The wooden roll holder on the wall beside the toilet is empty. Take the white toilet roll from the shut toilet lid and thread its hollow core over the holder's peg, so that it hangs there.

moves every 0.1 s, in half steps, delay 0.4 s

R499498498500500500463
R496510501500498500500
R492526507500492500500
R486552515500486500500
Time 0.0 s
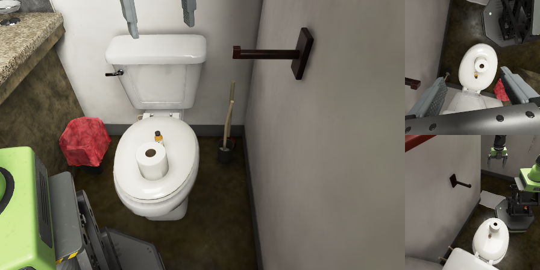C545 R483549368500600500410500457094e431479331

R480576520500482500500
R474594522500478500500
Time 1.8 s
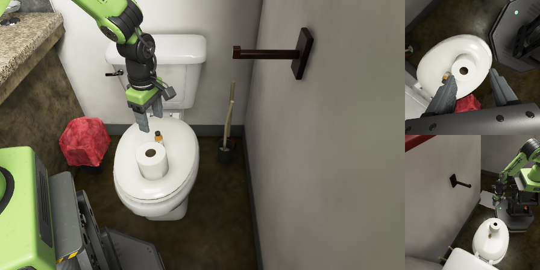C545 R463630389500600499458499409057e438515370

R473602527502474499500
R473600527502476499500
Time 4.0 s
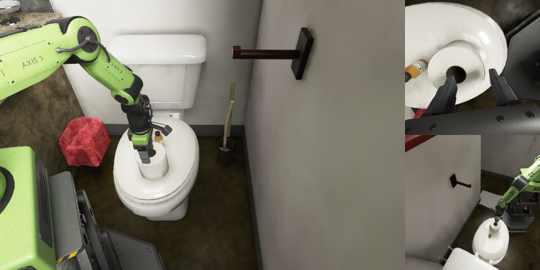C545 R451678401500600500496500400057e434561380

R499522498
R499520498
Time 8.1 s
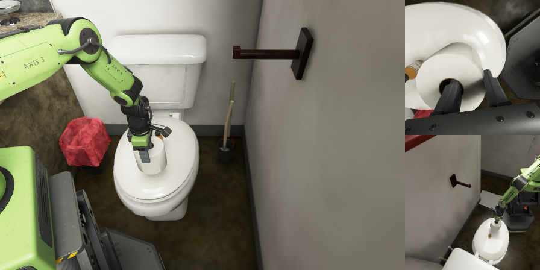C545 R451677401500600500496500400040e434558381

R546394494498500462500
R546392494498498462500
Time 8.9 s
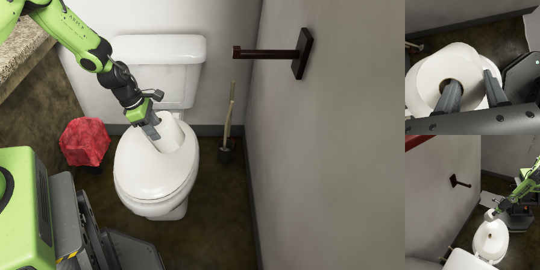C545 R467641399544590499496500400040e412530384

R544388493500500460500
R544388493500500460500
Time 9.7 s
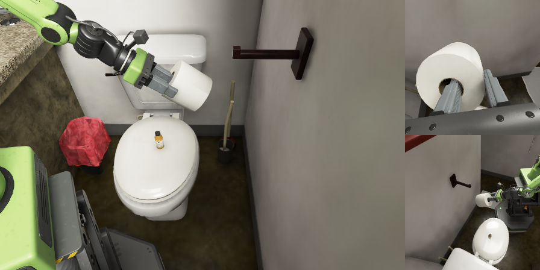C545 R485596397585553498497501400040e395518380

R520448496500500482500
R510472496
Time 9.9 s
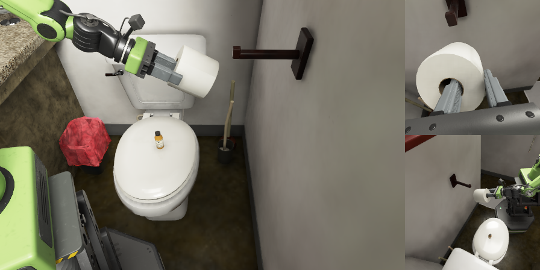C545 R489585396591542498497500400040e393518379

R503490497502500496500
hold
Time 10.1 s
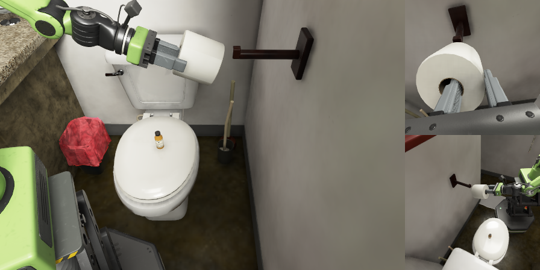C545 R492576396595532498497500400040e392517379

hold
R511498498
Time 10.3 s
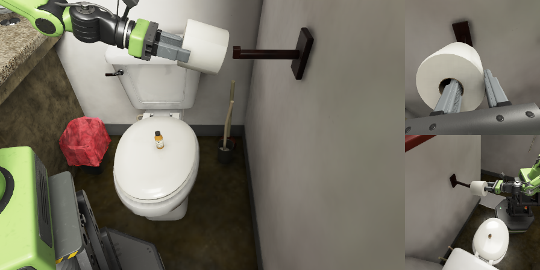C545 R494572395596527497497500400040e392518379

R524500497499500498500
R530500498
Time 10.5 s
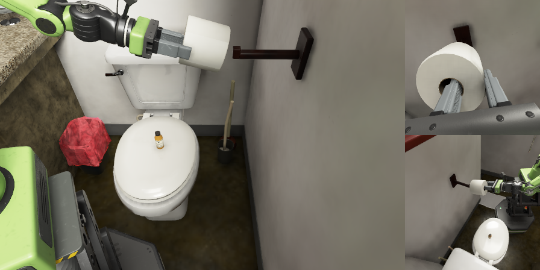C545 R494572395596526497497501400040e392518379

R527500498
R520500498
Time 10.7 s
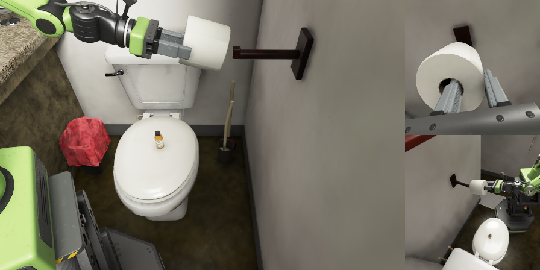C545 R494572395596526498497501400040e392518379

R513504497
R507506499500500497500
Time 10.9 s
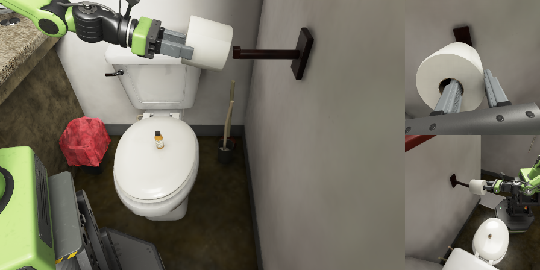C545 R497572395597526497497500400040e395519380

R504508499502500493500
R509508498502500487500
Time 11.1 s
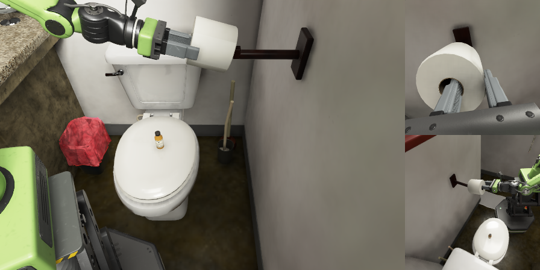C545 R500572395597526497497500400040e396520381

R511510498500500484500
R509506498
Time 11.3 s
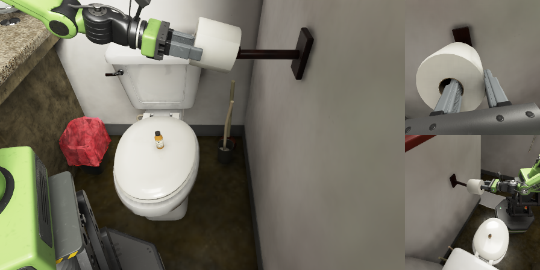C545 R501573395597526497497500400040e397521381

hold
hold
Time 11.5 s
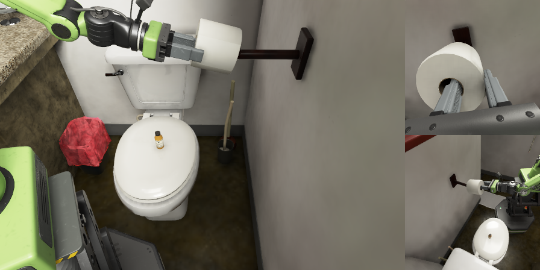C545 R502574395597522497497500400040e397525383

hold
hold
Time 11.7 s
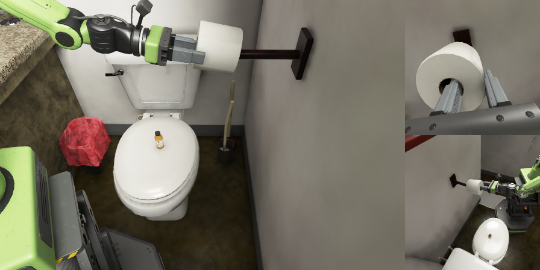C545 R503575395599517497497500400040e397529384

R511502498500498494500
R523506499501498489500
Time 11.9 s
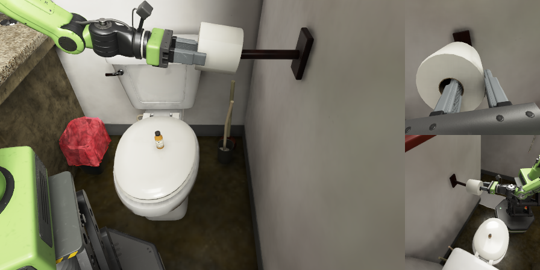C545 R503575395599517497497500400040e397529384

R534508499501498486500
R541506498501500489500
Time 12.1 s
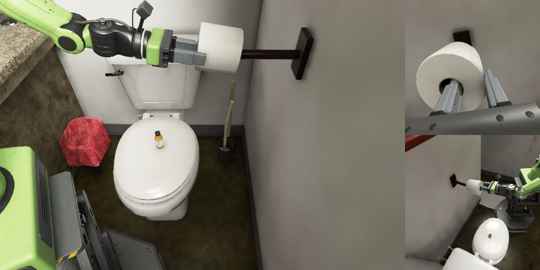C545 R503575395599517497497500400040e397529384

R544504499501498492500
R544504499500498494500
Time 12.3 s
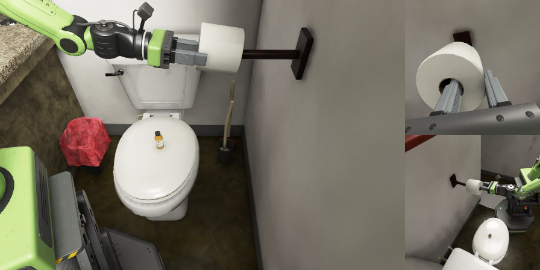C545 R505576395599513498498500400040e398532385

R538502498
R530500498500500497518
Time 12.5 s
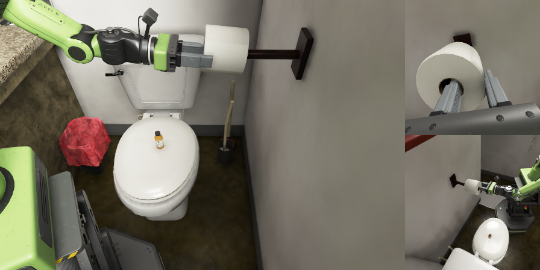C545 R509577395600509497497500400040e401537386

R519498497500500500500
R509498498
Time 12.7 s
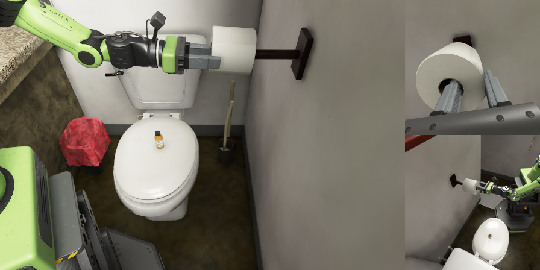C545 R514578395600506498498500400040e405540386

R503498497
R500498494
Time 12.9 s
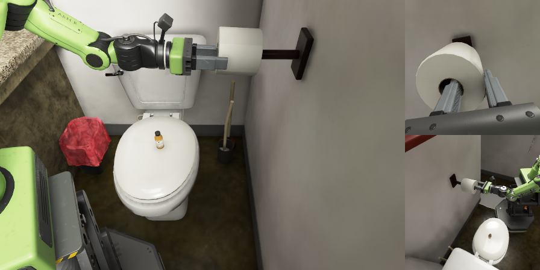C545 R517578395600506498498500400040e407542386

hold
hold
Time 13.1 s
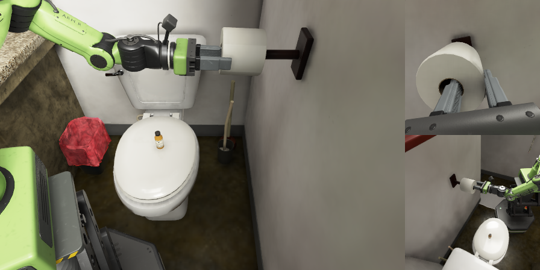C545 R518578395600506498498500400050e408542386

R499498498
hold
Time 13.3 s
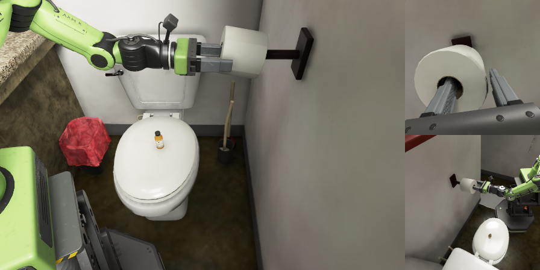C545 R519578394600506498498500400058e408542386

hold
R485496498
